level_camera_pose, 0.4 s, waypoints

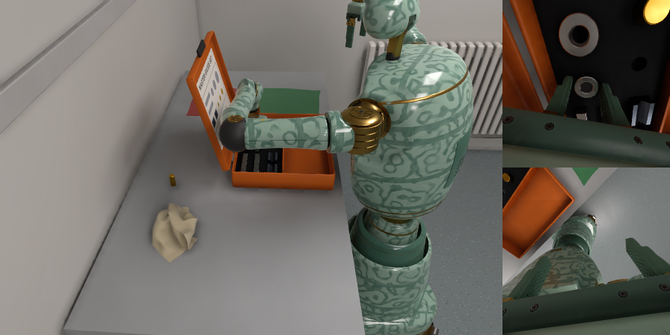R 340 495 1305, 0 100 0, 56 0 83, 110. L -22 810 1139, 0 100 0, 91 0 -42, 40. Base. Camera 861, -2 62 78, 100 2 0
R585624576500600500556500583110 L494703535500600500591500458040 B500500500

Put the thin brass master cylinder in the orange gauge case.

L495691533500600500591500459040
